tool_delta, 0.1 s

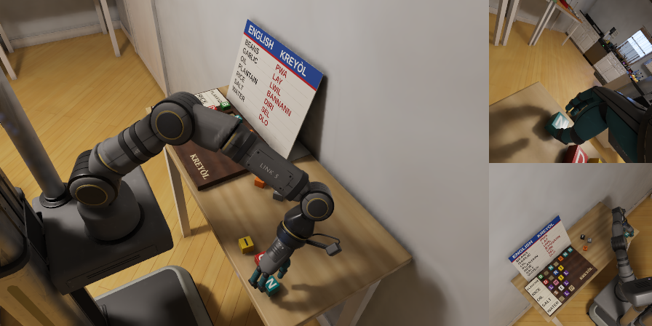R 59 711 367, 0 100 0, -83 0 -55, 37, tips 13 15 105, 18 64 106, 3 64 105. Base. Camera 755, 0 69 72, 100 0 0

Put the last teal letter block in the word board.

R500500502500500501501t500499500i500500500m500500500 B500500500
